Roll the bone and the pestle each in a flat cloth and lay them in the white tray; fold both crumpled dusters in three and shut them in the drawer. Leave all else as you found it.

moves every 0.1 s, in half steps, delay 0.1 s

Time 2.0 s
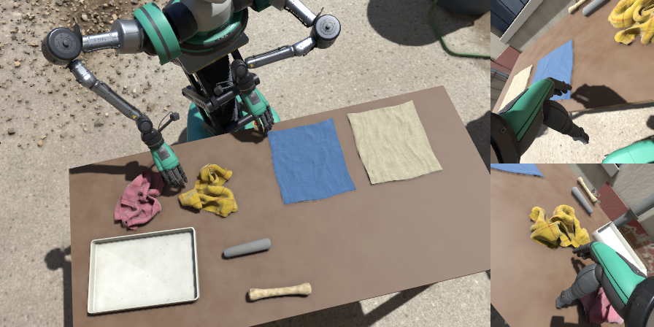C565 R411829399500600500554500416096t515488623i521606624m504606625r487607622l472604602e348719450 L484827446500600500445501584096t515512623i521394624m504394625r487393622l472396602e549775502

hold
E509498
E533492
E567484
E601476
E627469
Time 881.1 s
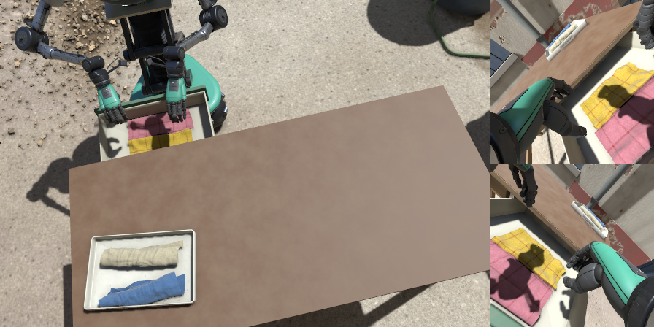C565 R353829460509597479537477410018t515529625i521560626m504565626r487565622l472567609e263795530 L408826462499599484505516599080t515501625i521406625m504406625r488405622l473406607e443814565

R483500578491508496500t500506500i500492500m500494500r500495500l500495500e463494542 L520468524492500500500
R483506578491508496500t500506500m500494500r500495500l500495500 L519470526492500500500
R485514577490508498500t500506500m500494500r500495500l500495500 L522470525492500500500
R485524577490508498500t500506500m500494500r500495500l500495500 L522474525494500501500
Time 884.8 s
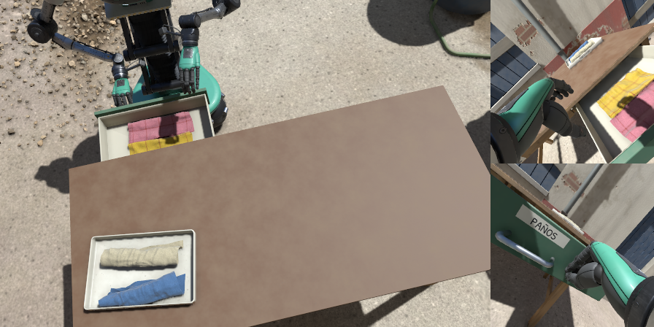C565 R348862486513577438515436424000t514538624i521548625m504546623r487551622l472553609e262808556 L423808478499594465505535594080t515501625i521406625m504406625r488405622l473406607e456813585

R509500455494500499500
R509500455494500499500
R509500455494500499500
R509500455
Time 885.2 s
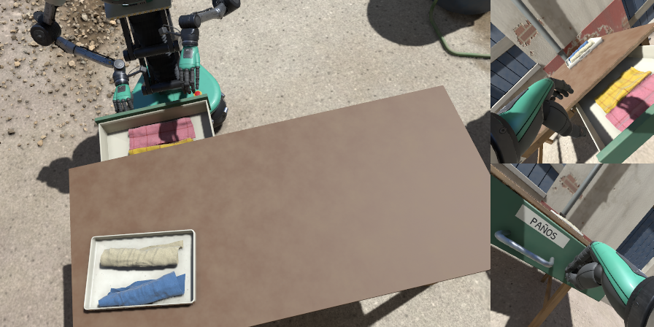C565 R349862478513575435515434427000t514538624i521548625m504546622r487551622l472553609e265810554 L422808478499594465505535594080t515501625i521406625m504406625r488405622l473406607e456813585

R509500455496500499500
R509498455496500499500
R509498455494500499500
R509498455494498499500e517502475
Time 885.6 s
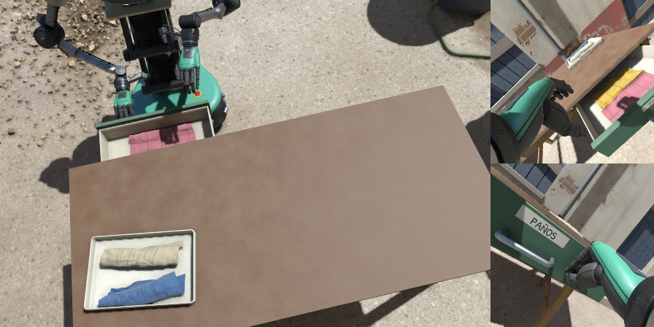C565 R351863470514573433514431429000t514538624i521548625m504545622r487551622l472553609e268812551 L422808478499594465505535594080t515501625i521406625m504406625r488405622l473406607e456813585

R509498455
R509498455496500499500
R509498455496500499500 L500500500
R509498455
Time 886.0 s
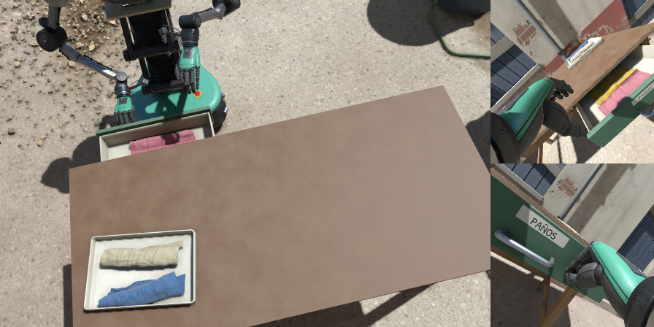C565 R352863462514571431514429431000t514538624i521548625m505545622r487551622l472553609e272812547 L422808478499594465505535594080t515501625i521406625m504406625r488405622l473406607e456813585

R509498455498500500500
R509498455498500500500
R507498454496500499500
R507496454
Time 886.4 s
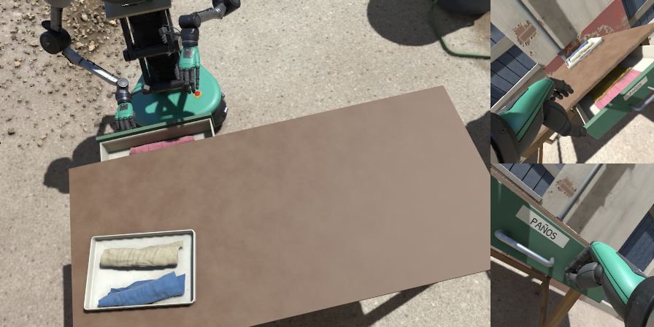C565 R354863455515569429513428432000t514538624i521548625m505545622r487551622l472553609e276813544 L422808478499594465505535594080t515501625i521406625m504406625r488405622l473406607e456813585

R507496454
R509496455498500500500
R509498455496500499500
R509498455
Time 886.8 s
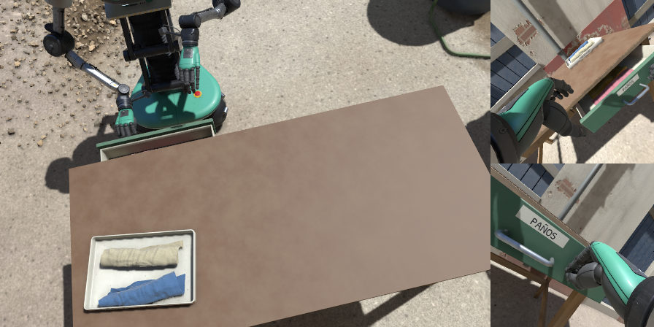C565 R356863447515568428513427433000t514538624i521548625m505545622r487551622l472553609e280814540 L423808478499594465505535594080t515501625i521406625m504406625r488405622l473406607e456813585

R507496454496500501500
R507496454i501502500
R507496454496500499500e526492470
R507496454
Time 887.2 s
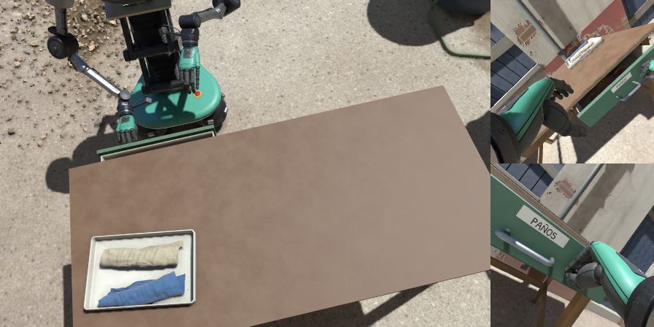C565 R357863439515566427513425435000t514538624i521547625m505545622r487551622l472553609e285814537 L423808478499594465505535594080t515501625i521406625m504406625r488405622l473406607e456813585

R506496456
R506496460498500500500
R505496466
R504496470498500500500
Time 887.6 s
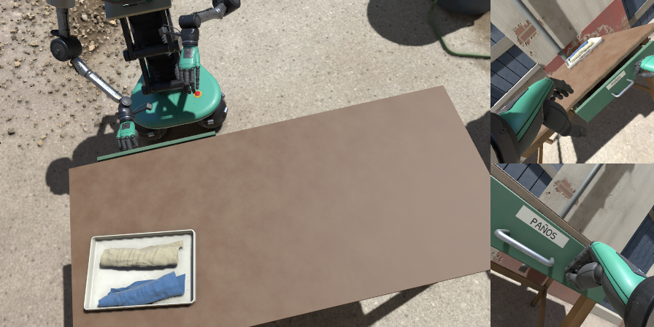C565 R359863432515565426513424436000t514538624i522547625m505545622r487551622l472553609e290812532 L423808478499594465505535594080t515501625i521406625m504406625r488405622l473406607e456813585

R502496478498500500500
R501496484i500503501
hold
hold
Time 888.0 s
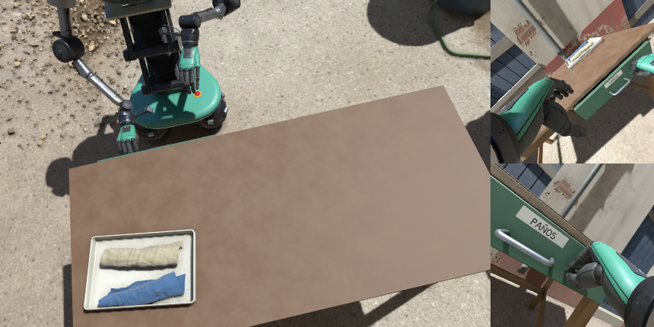C565 R359863429515565425512424437000t514538624i521547625m505545622r487551622l472553609e293812530 L423808478498594466505535594080t515501625i521406625m504406625r488405622l473406607e456813585

hold
Ri501503500
R500496492
R500496490
R500496488
R501496486
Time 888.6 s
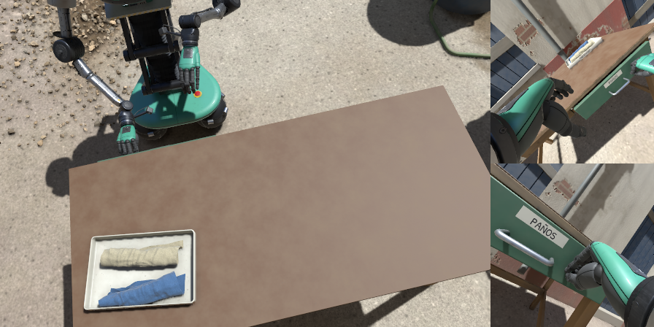C565 R359863428515565425512424437000t514538624i522547625m505546622r487551622l472553609e293812530 L422808478498594465505535594080t515501625i521406625m504406625r488405622l473406607e456813585

R501496484
R501496484t500505498
R501496484
R501496484
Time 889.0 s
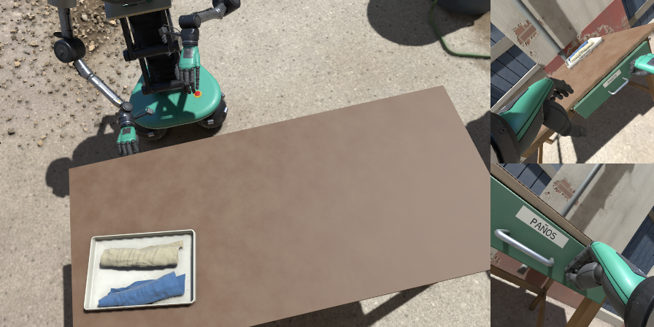C565 R360863426515565425512424437000t514538624i522547625m505546622r487551622l472553609e295811529 L422808478498594465505535594080t515501625i521406625m504406625r488405622l473406607e456813585

R501496482t500505499
R501496482
R501496482498500502500
R501496484
